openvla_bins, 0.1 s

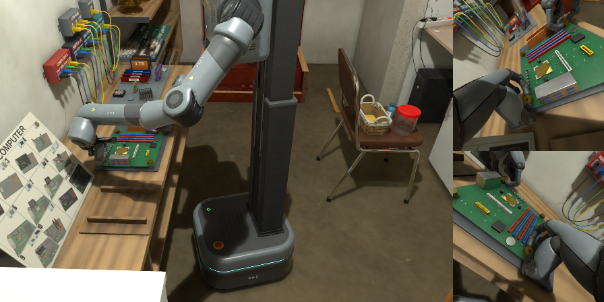R -265 -75 1512, 0 80 60, -100 1 -1, 6, tips 16 31 107, 25 63 109, 6 44 68, -13 41 60. L -445 38 1362, -1 81 59, 19 58 -79, 6, tips 17 -31 107, 25 -63 108, 6 -44 65, -13 -42 58. Base. Camera 872, 0 -80 -60

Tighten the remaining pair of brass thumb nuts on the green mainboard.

128 128 128 128 148 143 9 127 125 129 129 132 129 128 128 130 128 128 129 128 128 128 128 146 142 11 127 130 129 128 127 129 128 128 130 128 128 128 128 128 128
